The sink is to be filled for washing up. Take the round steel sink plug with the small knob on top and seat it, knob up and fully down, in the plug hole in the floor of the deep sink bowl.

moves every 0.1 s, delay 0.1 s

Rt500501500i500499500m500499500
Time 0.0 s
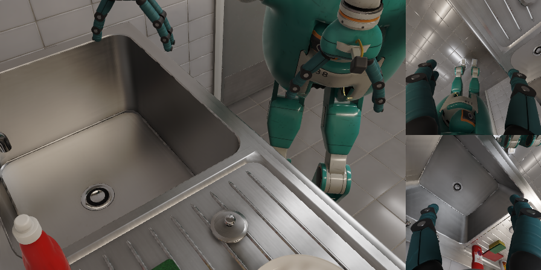C545 R466608427500600499599500483126t500425646i512574647m488574647e467556501 L557613388499600500401499517126t500575645i512426647m488426647e632569390

R499501499t500509500i500491500m500491500
R498502496t500512500i500488500m500488500
R498502496t500511500i500489500m500489500
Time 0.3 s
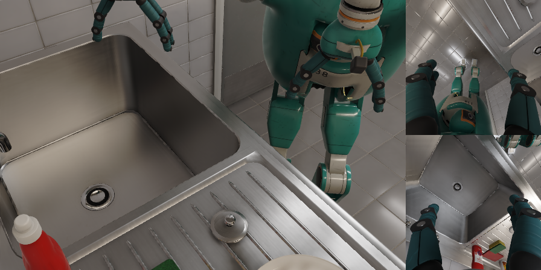C545 R466608426500600499599500483126t500427646i512571647m488571647e466556501 L558613388499600500401499517126t500575645i512426647m488426647e632569390

Rt500508499i500490499m500490499
Rt500507500i500489500m500489500
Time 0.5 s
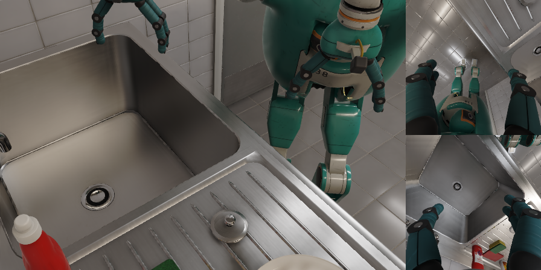C545 R465609425500600499599500483109t500436646i512562647m488562647e466557500 L557613388499600500401499517126t500575645i512426647m488426647e632569390

Rt500506500i500489500m500489500
Rt500506500i500488500m500488500
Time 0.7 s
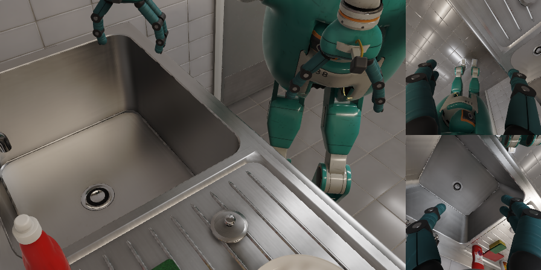C545 R465609425500600499599500483099t500440646i512556647m488556647e466557500 L557613388499600500401499517126t500575645i512426647m488426647e632569390

Rt500507500i500489500m500489500
R499500500t500508500i500489500m500489500
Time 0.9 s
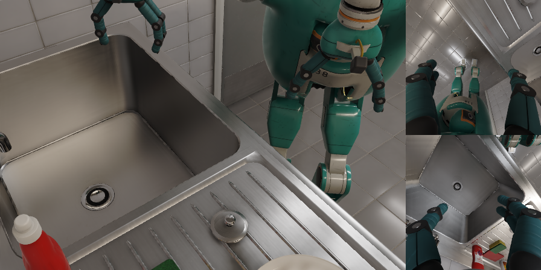C545 R465609425500600499599500483089t500444646i512550647m488550647e466557500 L557613388499600500401499517126t500575645i512426647m488426647e632569390

R498501498t500508500i500490500m500490500
R497502496499501499500t500508500i500495500m500495500e495506497
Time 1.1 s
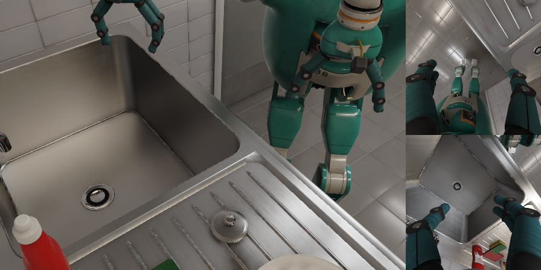C545 R465609425500600499599500483078t500448646i512543647m488543647e466557500 L557613388499600500401499517126t500575645i512426647m488426647e632569390

R495504493498503498500t500509500i500496500m500496500e491511496
R493506489498503497500t500509500e488515493
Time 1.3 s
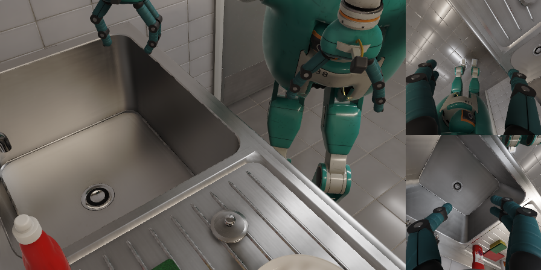C545 R465609425500600498598500483068t500453646i512538647m488538647e465558500 L558613388499600500401499517126t500575645i512426647m488426647e632569390

R492509486498503497500t500500499i500496500m500496500e486518490
R492511483497504496500t500510498i500489498m500489498e485522488
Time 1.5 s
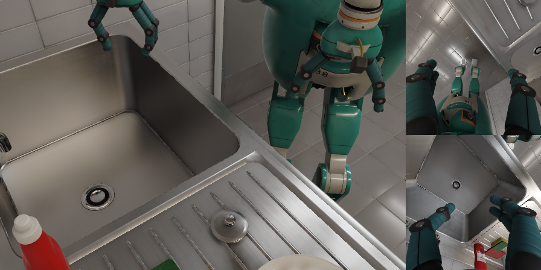C545 R463610422502600497598497480062t500458646i512537647m488537647e462561498 L557613388499600499401499517126t500575645i512426647m488426647e632569390

R492513480497505496500t500503500i500498500m500498500e484525484
R493515476498506495500t500513499i500494499m500494499e484528479
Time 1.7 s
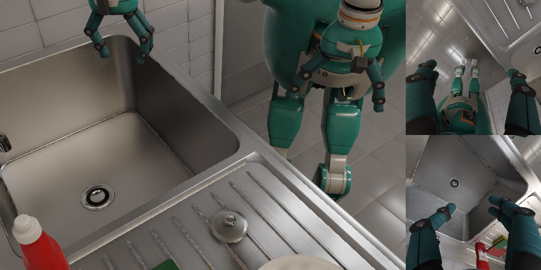C545 R461612419505600494597494477058t500459645i512534647m488534647e459566496 L557613388499600499401499517126t500575645i512426647m488426647e632569390

R495517472498506495500t500499501i500506501m500506501e485529475
R498520469499505495500
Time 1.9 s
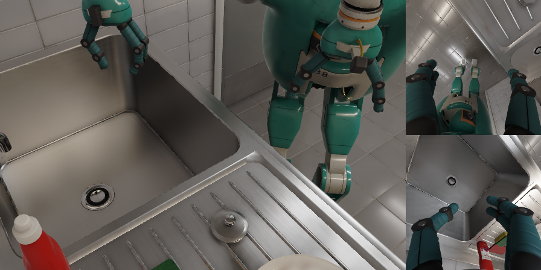C545 R460616414509599492596489473050t500465645i512532646m488532646e455572491 L557613388499600499401499517126t500575645i512426647m488426647e632569390

R502521465499505496500
R507524462500505496500e494531462
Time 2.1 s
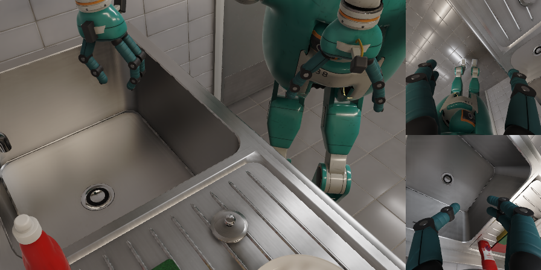C545 R459620407513599491594485469052t500465645i512534647m488534647e452579485 L557613388499600499401499517126t500575645i512426647m488426647e632569390

R512523460501505497500e499527458
R517522458502504498500
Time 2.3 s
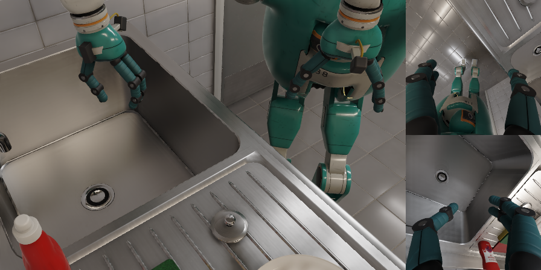C545 R460625398516598491592482466056t500463646i512536647m488536647e451586476 L557613388499600499401499517126t500575645i512426647m488426647e632569390

R522520458502504498500
R528518457502504499500
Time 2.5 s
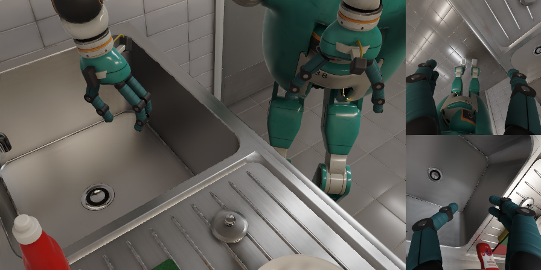C545 R464630389518598492591481462056t500463646i512536647m488536647e451592466 L557614388499600500401499517126t500575645i512426647m488426647e631570390

R532517458503503501500
R536515460503502502500
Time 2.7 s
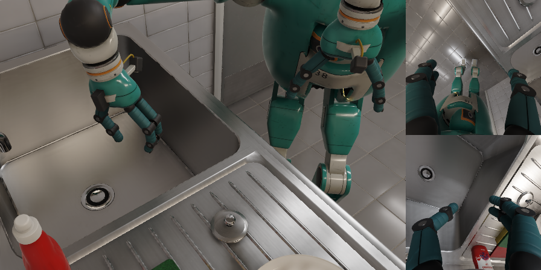C545 R470634380519598494589480459056t500463646i512536647m488536647e454597455 L557613388499600499401499517126t500575645i512426647m488426647e631570390

R539512462502501503500
R540509465502501505500
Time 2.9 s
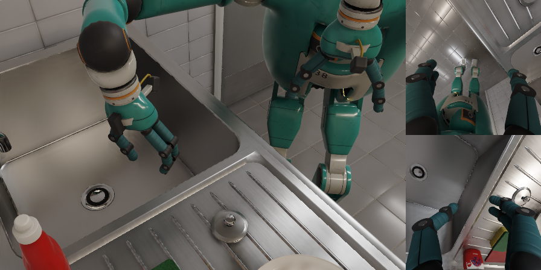C545 R477638371518598496589482457057t500463646i512536647m488536647e459600444 L557613388499600499401499517126t500575645i512426647m488426647e631570390

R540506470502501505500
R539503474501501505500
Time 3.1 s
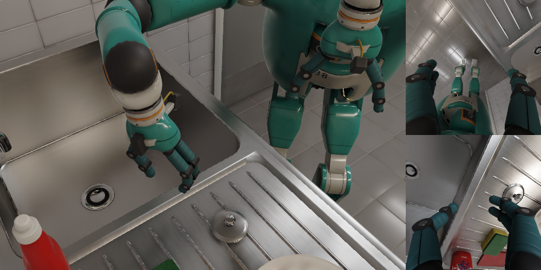C545 R486640363514599498589486456057t500463646i512536647m488537647e465602434 L557613388499600499401499517126t500575645i512426647m488426647e631570390

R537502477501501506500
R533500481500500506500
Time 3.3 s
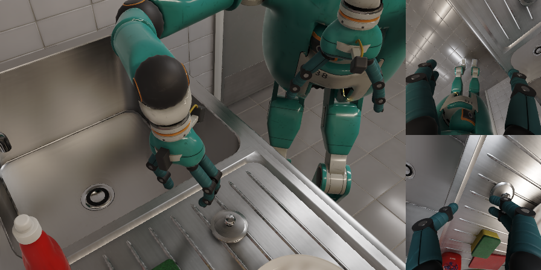C545 R495641357511599499589490455057t500463646i512536647m488537647e471602427 L557613388499600500401499517126t500575645i512426647m488426647e631570390

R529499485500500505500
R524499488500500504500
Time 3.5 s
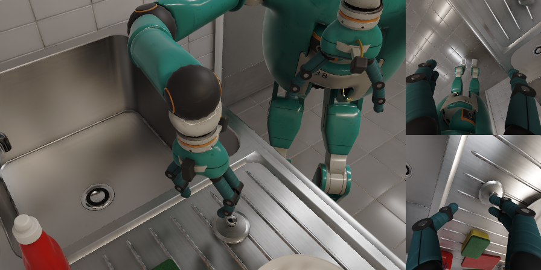C545 R502641352506600500589494455057t500463646i512537647m488537647e478602421 L558613388499600500401499517126t500575645i512426647m488426647e631570390

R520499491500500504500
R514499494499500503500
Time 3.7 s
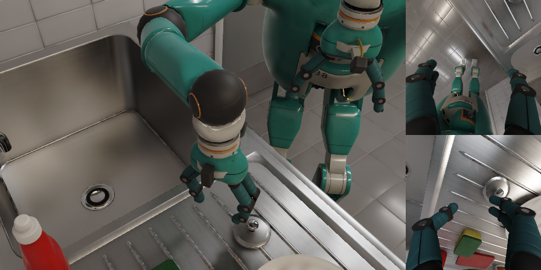C545 R508640350503600500589497455057t500463646i512537647m488537647e482601418 L558613388499600500401499517126t500575645i512426647m488426647e631570390

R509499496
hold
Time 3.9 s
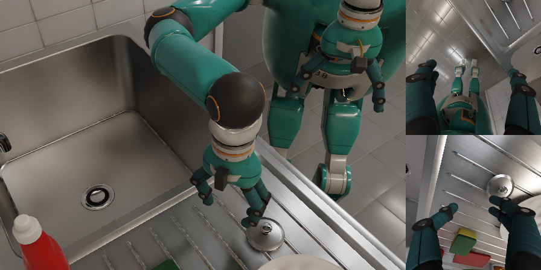C545 R511640348501600500589500455057t500463646i512537647m488537647e485600416 L558613388499600500401499517126t500575645i512426647m488426647e631570390

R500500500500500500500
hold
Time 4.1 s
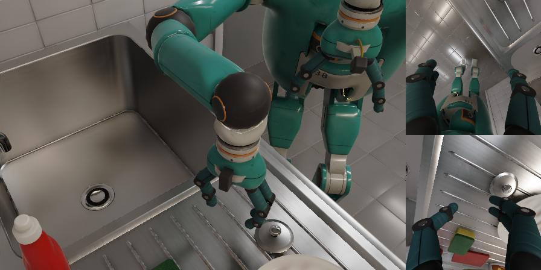C545 R512640348500600500589500455057t500463646i512537647m488537647e486600415 L557613388499600500401499517126t500575645i512426647m488426647e631570390

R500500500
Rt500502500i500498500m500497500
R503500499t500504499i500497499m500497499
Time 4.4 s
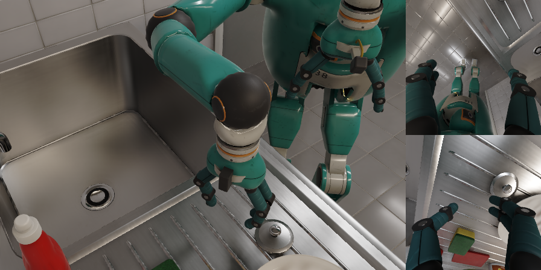C545 R512640348500600500589500455056t500463646i512536647m488536647e486600415 L557613388499600500401499517126t500575645i512426647m488426647e631570390

R506501499t500502500i500498500m500498500
R512502498
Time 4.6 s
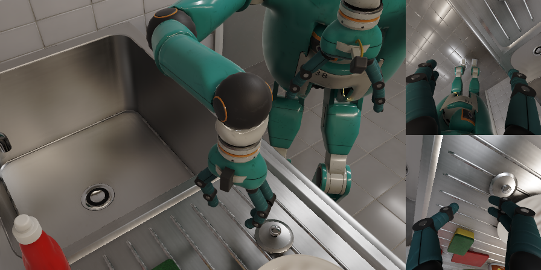C545 R513640348500600500589500455052t500465645i512535646m488534646e486600415 L557613388499600500401499517126t500575645i512426647m488426647e631570390

R519502496500500501500
R524502495
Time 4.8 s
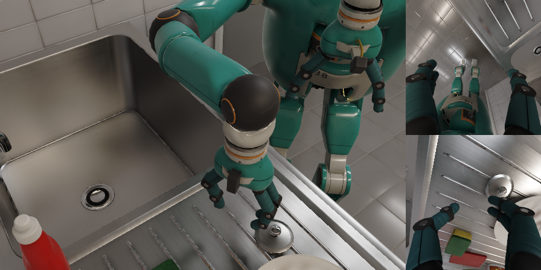C545 R516641347500600500589500455052t500465646i512535647m488534647e487601414 L557613388499600500401499517126t500575645i512426647m488426647e631570390

R527503495
R525503495
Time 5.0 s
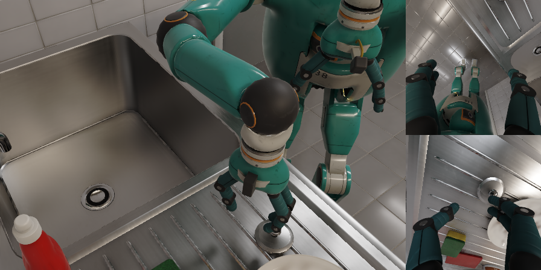C545 R521641346499600500589501455052t500465646i512535647m488534647e491601412 L558613388499600500401499517126t500575645i512426647m488426647e631570390

R520502496
R514501497
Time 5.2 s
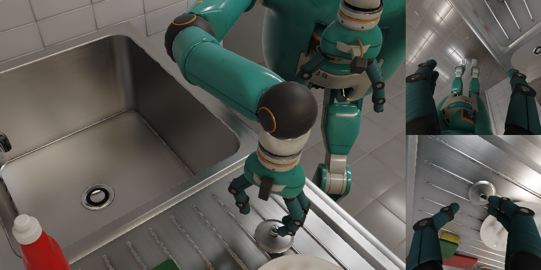C545 R527642345500600500589500455052t500465646i512535647m488534647e495601410 L557613388499600500401499517126t500575645i512426647m488426647e631570390

R509501498
R504501499
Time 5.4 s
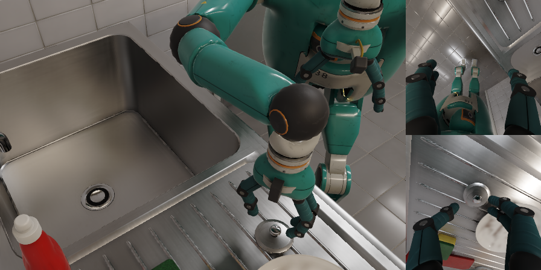C545 R529642344500600500589500455052t500465646i512535647m488534647e497601409 L558613388499600500401499517126t500575645i512426647m488426647e631570390

hold
hold
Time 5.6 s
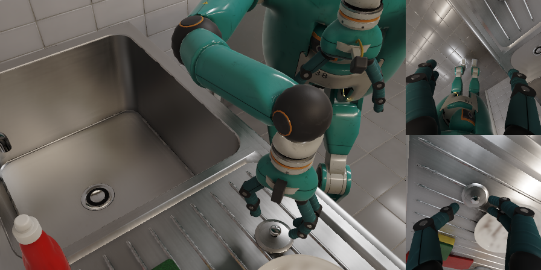C545 R530642344500600500589500455052t500465646i512535647m488534647e498601409 L558613388499600500401499517126t500575645i512426647m488426647e631570390

R501502501t500505500i500495500m500495500
R502505500
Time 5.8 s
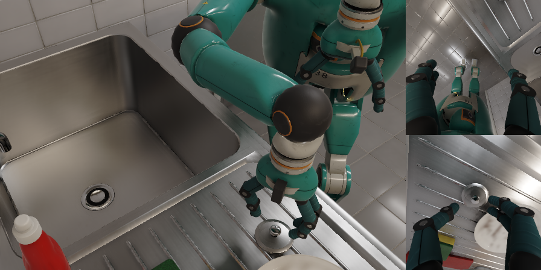C545 R530642344500600500589500455052t500465646i512534647m488534647e498601409 L557613388499600500401499517126t500575645i512426647m488426647e631570390

R502510500t500505500i500495500m500495500
R503513500t500505500i500494500m500494500
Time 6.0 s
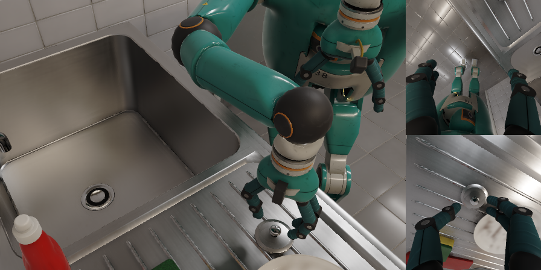C545 R530643344500600500589500455046t500468646i512532647m488532647e498601409 L558613388499600500401499517126t500575645i512426647m488426647e631570390

R502514500t500505500i500494500m500494500
R501512500t500505500i500494500m500494500
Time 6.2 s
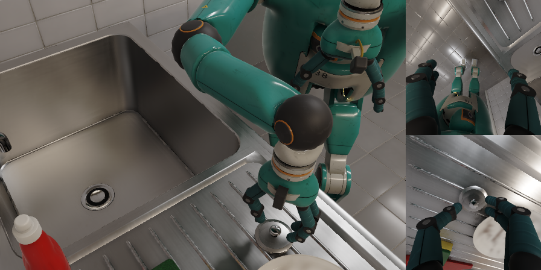C545 R531647344500600500589500455040t500471646i512528647m488528647e498603409 L557613388499600500401499517126t500575645i512426647m488426647e631570390

R500509500t500505500i500494500m500494500
R500505500t500505500i500494500m500494500
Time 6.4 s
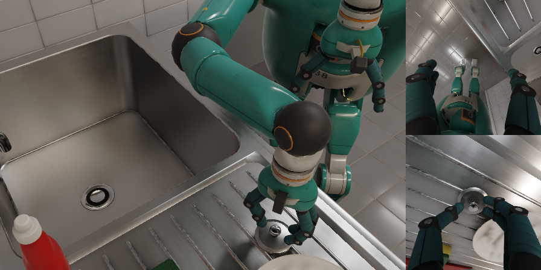C545 R531649344500600500589500455033t500474646i512525647m488525647e498604409 L557613388499600500401499517126t500575645i512426647m488426647e631570390

Rt500505500i500494500m500494500
Rt500505500i500494500m500494500
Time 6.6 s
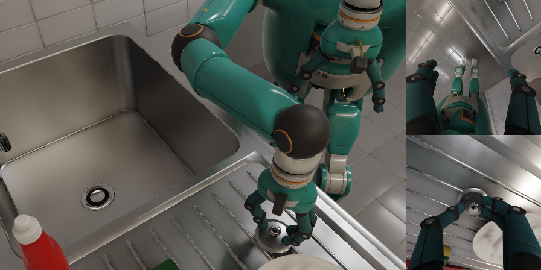C545 R531650344500600500589500455027t500477646i512521647m488521647e498605409 L557613388499600500401499517126t500575645i512426647m488426647e631570390

Rt500505500i500494500m500494500
Rt500505500i500494500m500494500
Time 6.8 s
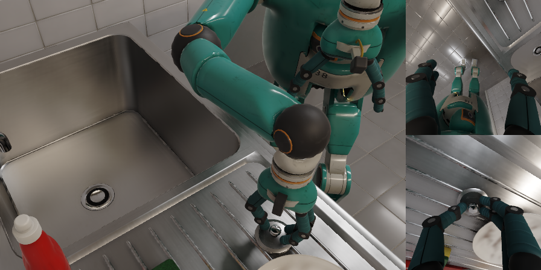C545 R531650344500600500589500455021t500480646i512518647m488518647e498605409 L557613388499600500401499517126t500575645i512426647m488426647e631570390

Rt500505500i500494500m500494500
Rt500501500i500494500m500497500
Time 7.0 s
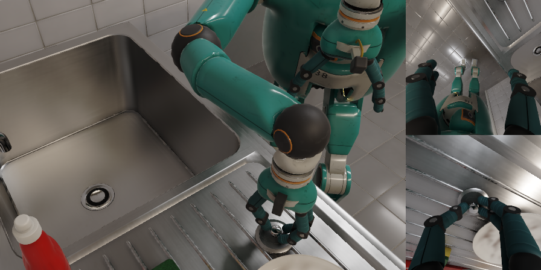C545 R531650344500600500589500455015t500482646i512515647m488515647e498605409 L557613388499600500401499517126t500575645i512426647m488426647e631570390

Ri500494499m500499499
Ri500494500
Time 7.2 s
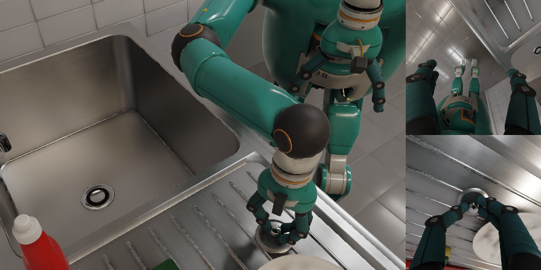C545 R531650344500600500589500455013t500482646i512511647m488515648e498605409 L557613388499600500401499517126t500575645i512426647m488426647e631570390

Ri500494500
Rt500506498i500498499m500495499
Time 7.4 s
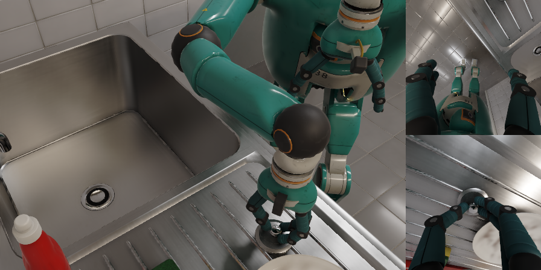C545 R531650344500600500589500455013t500482646i512509647m488515647e498605409 L558613388499600500401499517126t500575645i512426647m488426647e631570390

Rt500512496i500495497m500491497
Rt500514495i500494496m500489497
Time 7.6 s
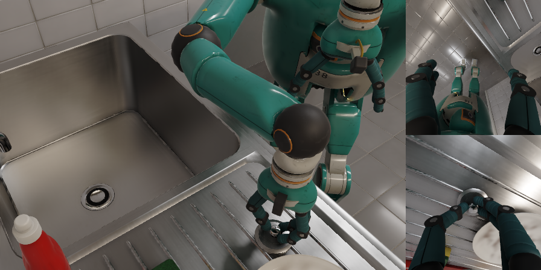C545 R531650344500600500589500455011t500482646i512508647m488514647e498605409 L557613388499600500401499517126t500575645i512426647m488426647e631570390

Ri500493496m500490496
Rt500512495i500493497m500488496
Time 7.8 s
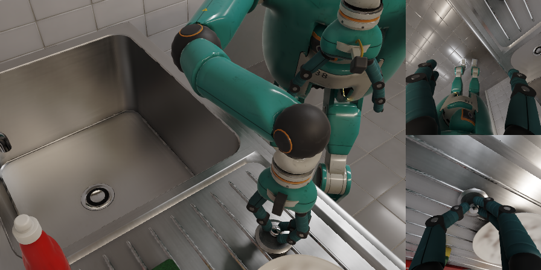C545 R531650344500600500589500455009t500484646i512507646m488514647e498605409 L557613388499600500401499517126t500575645i512426647m488426647e631570390

Rt500512495
R499497500
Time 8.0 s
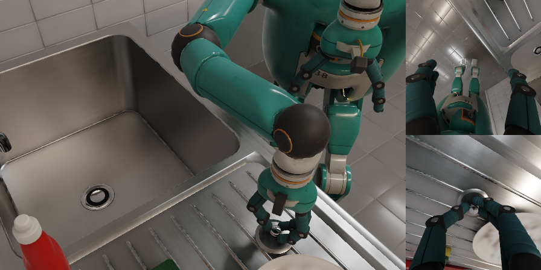C545 R531650344500600500589500455009t500484646i512507646m488514647e498605409 L557613388499600500401499517126t500575645i512426647m488426647e631570390

R499492500t500513494m500487495
R497484501i500493497
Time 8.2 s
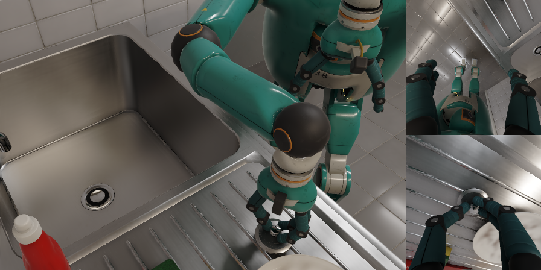C545 R531649344500600500589500455009t500485645i512507646m488514647e497605409 L557613388499600500401499517126t500575645i512426647m488426647e631570390

R494478504m500486495
R486475510t500513495
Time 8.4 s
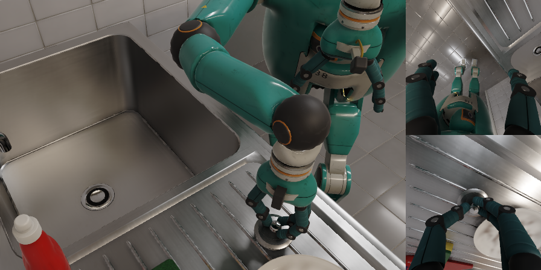C545 R530645344500600500589500455008t500485645i512507646m488514647e497603409 L558613388499600500401499517126t500575645i512426647m488426647e631570390

R477475516i500493497m500485494e476483514
R466484522e465481522
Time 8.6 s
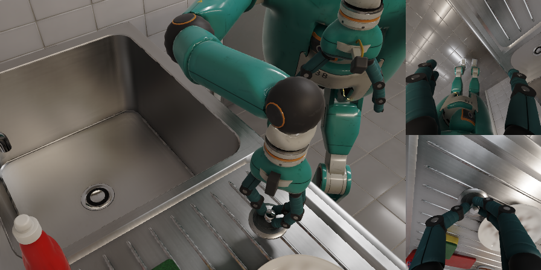C545 R527640347500600500589500455008t500485645i512506646m488515647e495601410 L558613388499600500401499517126t500575645i512426647m488426647e631570390

R459493527t500514494i500492497m500484494e458487529
R457501530501500499500t500515493m500483493
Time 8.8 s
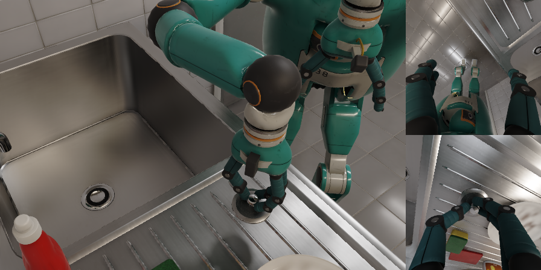C545 R518636352499600499589500455008t500485645i512506645m488515647e487596415 L558613388499600499401499517126t500575645i512426647m488426647e632569391

R457499530501500499500
R457499530i500496498
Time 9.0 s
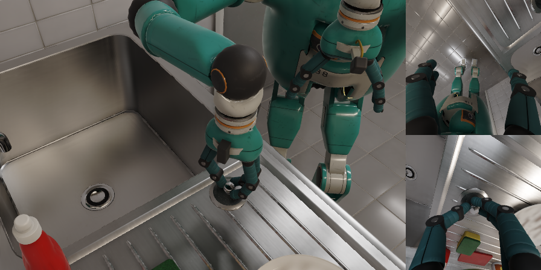C545 R509637359500600499589500455006t500486645i512503645m488515647e478595422 L557613388499600500401499517126t500575645i512426647m488426647e632569390

R457500530
R457500529
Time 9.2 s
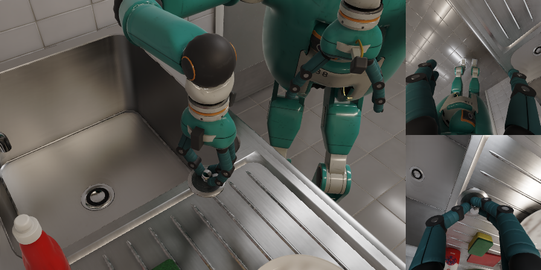C545 R499636366500600500589500455006t500486645i512503645m488515647e470595429 L557613388499600500401499517126t500575645i512426647m488426647e632569390

R456500529m500482492
R457500530
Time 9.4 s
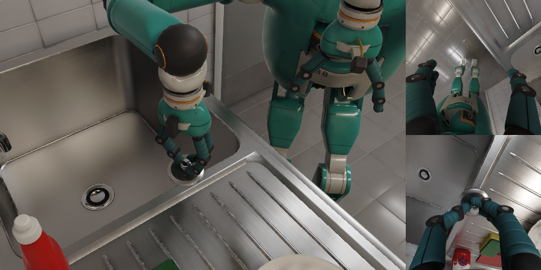C545 R490636372500600500589500455006t500486645i512503645m488515647e463595438 L557613388499600500401499517126t500575645i512426647m488426647e632569390

R457500530
R456500530
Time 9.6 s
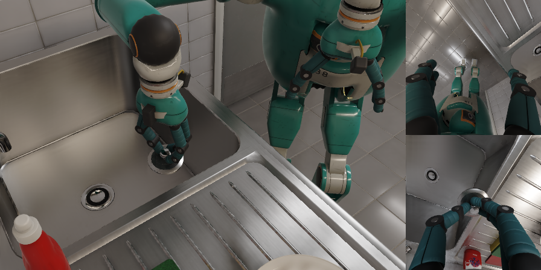C545 R480637379500600500589500455006t500486645i512503645m488515647e458593446 L557613388499600500401499517126t500575645i512426647m488426647e632569390

R457501529
R457503529501500499500
